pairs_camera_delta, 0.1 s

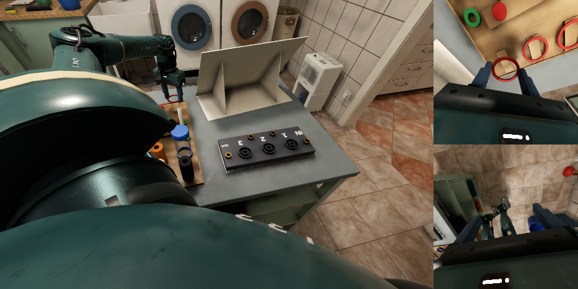R 444 254 79, 2 65 76, 31 72 -63, 110. L -182 -199 773, 0 65 76, -92 -30 26, 57. Base. Head 50 49. Camera 520, 0 -65 -76

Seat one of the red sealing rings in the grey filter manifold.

R: position x=+0 y=+0 z=+0 | L: position x=+3 y=-31 z=-42 rotation rx=+0.0 ry=+0.5 rz=+0.6 grip=-2 | base forward=+0 left=+0 turn_left=+0.0 | head pan=-0.2 tilt=+0.0
